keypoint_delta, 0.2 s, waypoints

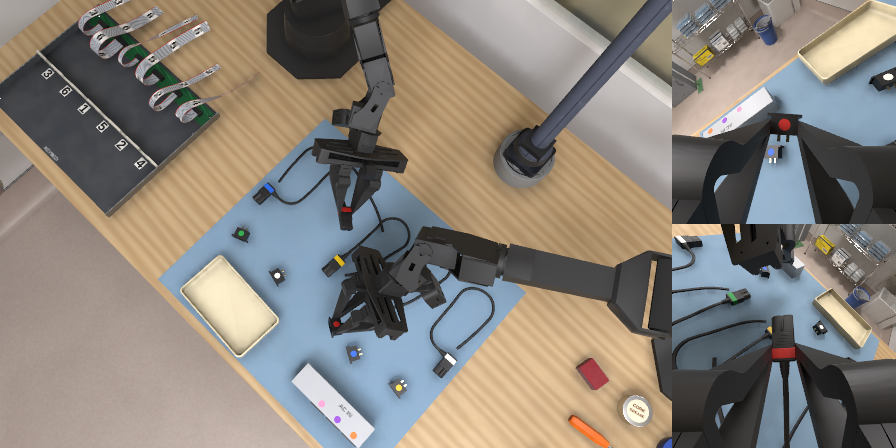R 20 865 269, -25 67 -70, -92 -38 -3, 19. L 13 878 81, -57 68 -46, -23 41 89, 22. Camera 1817, 0 96 27, 100 0 0

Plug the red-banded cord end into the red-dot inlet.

R496495499489488491510490489 L512498504494487488484490507
